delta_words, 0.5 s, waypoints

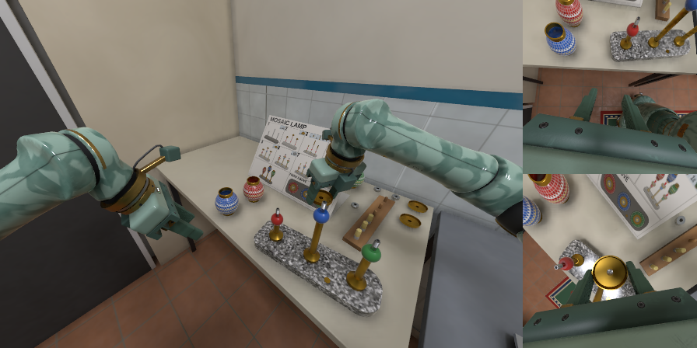R 156 289 351, -7 97 25, 95 -1 31, 57. L -146 283 251, 41 86 29, 58 0 -82, 45. Base. Head -8 32. Camera 462, 0 53 85, 100 0 0

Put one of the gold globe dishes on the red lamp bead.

R left 91 down 5 near 43 ccw 13 tipleft 1 close 10 L right 0 tipaway 0 B500500500
